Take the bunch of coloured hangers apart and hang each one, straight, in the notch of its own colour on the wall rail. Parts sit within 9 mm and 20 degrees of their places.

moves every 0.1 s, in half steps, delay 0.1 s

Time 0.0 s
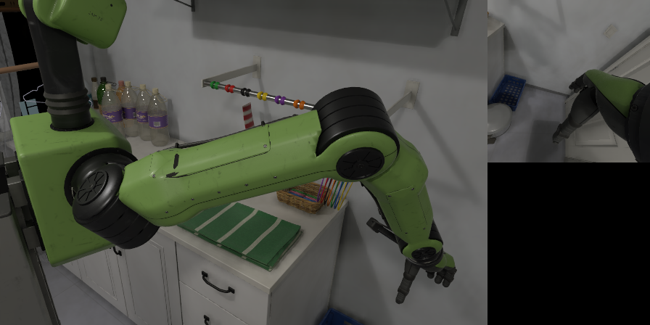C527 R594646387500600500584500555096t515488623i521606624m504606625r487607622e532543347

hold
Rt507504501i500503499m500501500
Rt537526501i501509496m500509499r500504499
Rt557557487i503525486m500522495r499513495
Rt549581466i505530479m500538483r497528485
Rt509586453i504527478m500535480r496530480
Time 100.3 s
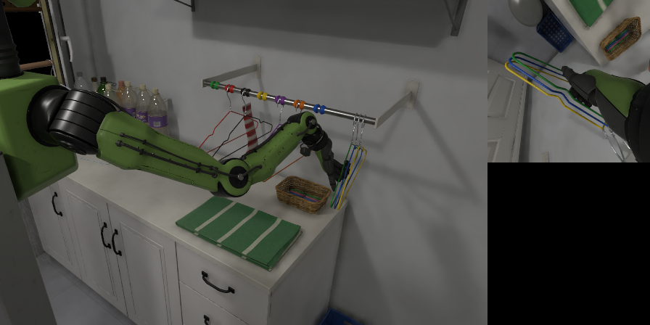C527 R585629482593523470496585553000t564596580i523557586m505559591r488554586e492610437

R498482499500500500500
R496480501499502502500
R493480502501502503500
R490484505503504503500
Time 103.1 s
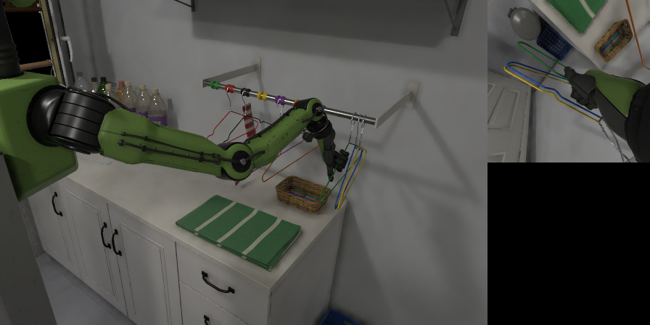C527 R584626483587535465489583554000t558599579i523550567m505551569r488547566e494602444

R499502502501500503500i500500497m500500497r500500497
Rt497501500i500500497m500500497r500500497
R500500500i500500497m500500497r500500497
R500502500499500502500t499500500m500501497
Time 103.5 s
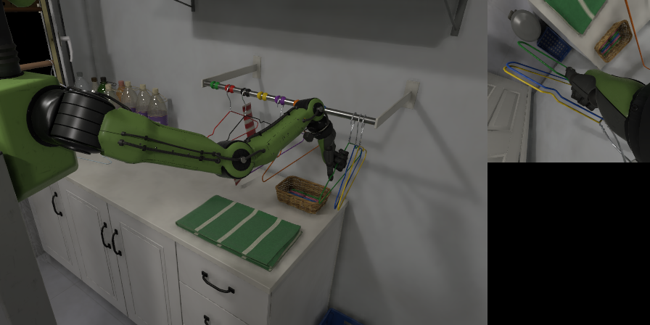C527 R584626484586536464488583554000t555600578i523550563m505550565r488547562e494602445

R500502500i501501497m500501497r500501498
R499502502i501501497m500501497r500501497
Rm500501496
R500500500499500502500i500501497
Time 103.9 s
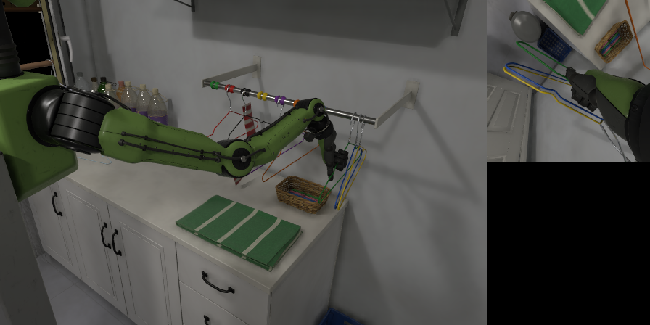C527 R584627484586537464487583554000t554600578i523549561m505550563r488547560e494601446

R502500501i500501497m500501496r499501497
Ri500501497
R499502502i500501497m500501496r500501497
R499502502499500502500i500501497r500501497
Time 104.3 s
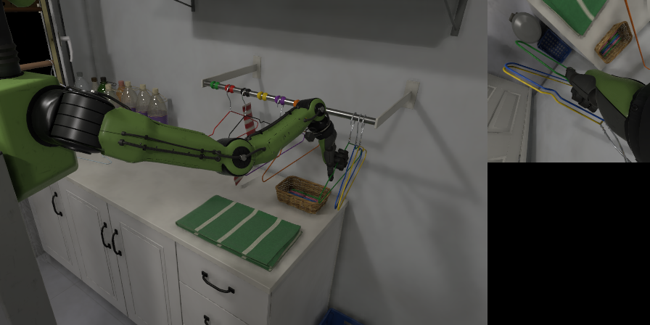C527 R584627484586537464486583554000t554600578i523548559m505548561r487546558e494600446

Ri500501497m500501496r500501497
R500500500i500501497r500501497
R500502500i500501497m500501496r500501497
R500502500501502503500r500501497
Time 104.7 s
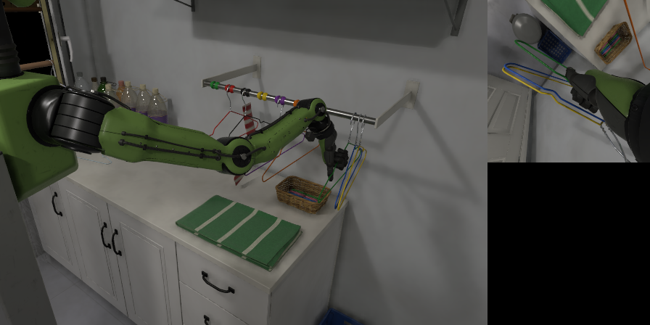C527 R584627484585538464485583554000t554600578i523547557m505547558r488545556e494600447

Rm500501497
R499500502m500501497r500501497
R499500502m500501497
Rm500502497r500501497
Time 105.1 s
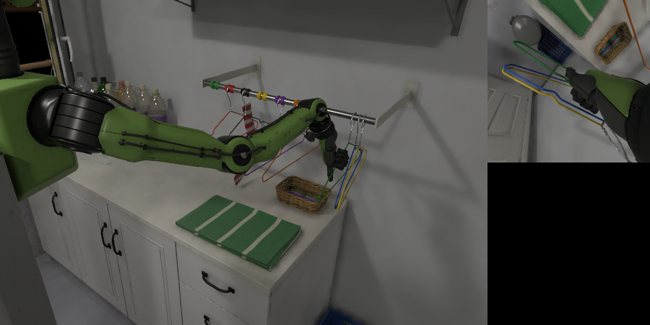C527 R584628484585539464485583554000t554600578i523546556m505546555r488544554e494599447

R500500500499498502500
R500502500r500501497
hold
Rr499501497
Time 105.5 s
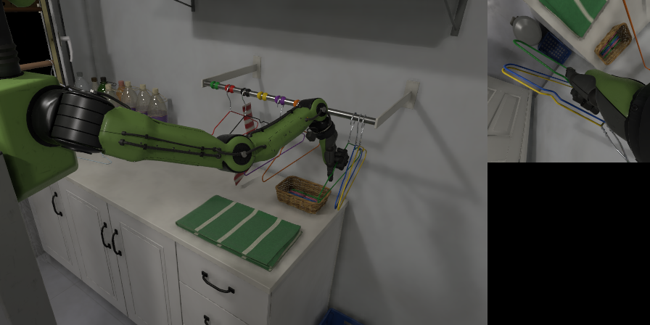C527 R584628484585540464484583554000t554600578i523546556m505545554r488544552e494599448

hold
R499500502r500501497
R499502502499500502500
Rr500501497
hold
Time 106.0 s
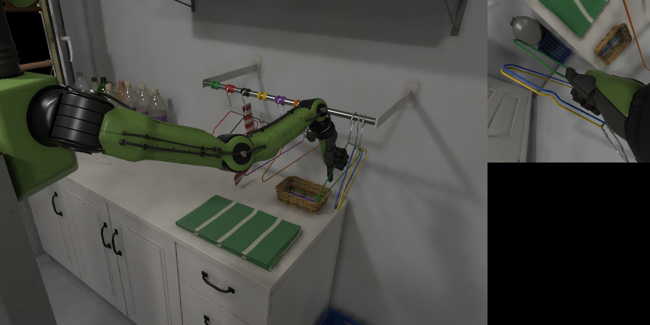C527 R584628485584540464483583553000t554600578i523546556m505545554r488543549e494598448

Rr500502497
hold
hold
hold
R497494501501502503500
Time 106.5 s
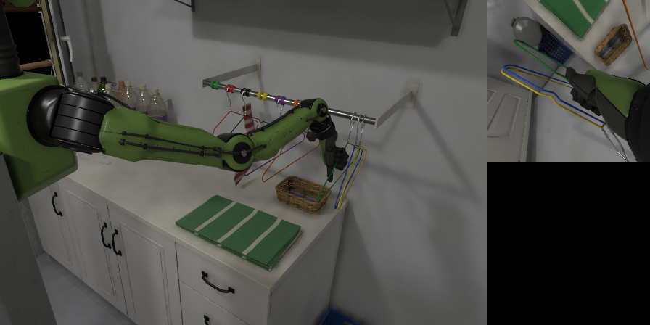C527 R584628485584540464483583553000t554600578i523546556m505545554r488542547e494598448

R493490502501502504500
R487488508
R482490515501500503500
R476494519503502503500
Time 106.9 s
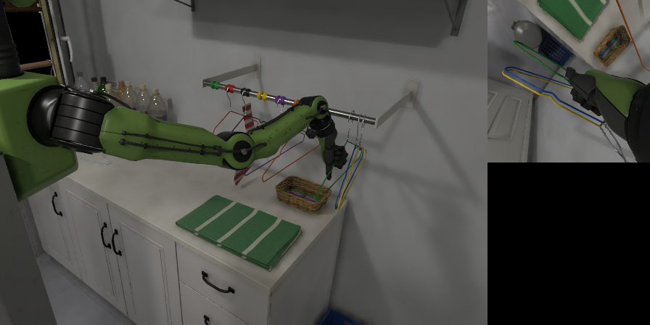C527 R583627485583542463482582554000t554600578i523546556m505545554r488542547e494597449

R471498524503502503500
R465500528503502503500
R460500529503502503500
R463492527503500503500
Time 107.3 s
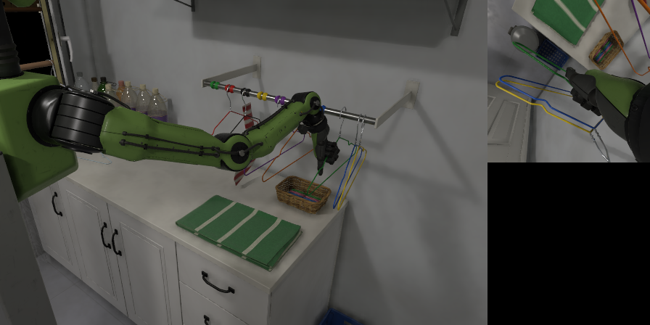C527 R577626490582545464480581556000t554600578i523546556m505545554r488542547e492600451

R469484527503500503500
R486478521503500503500
R501476515503498503500
R510478514503498503500
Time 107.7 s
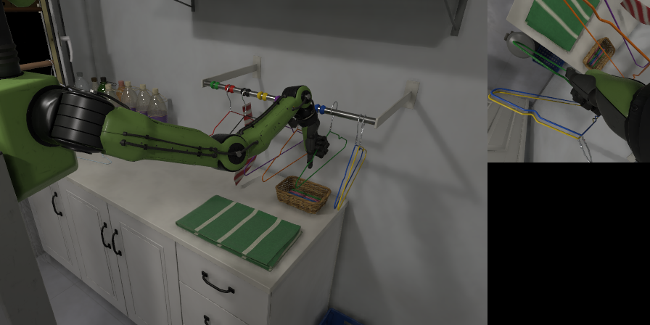C527 R570624496581548465478579558000t554600578i523546556m505545554r488542547e490600453

R513484517505498504500
R514492520504498506500
R514498522504496506500
R512508521505496504500
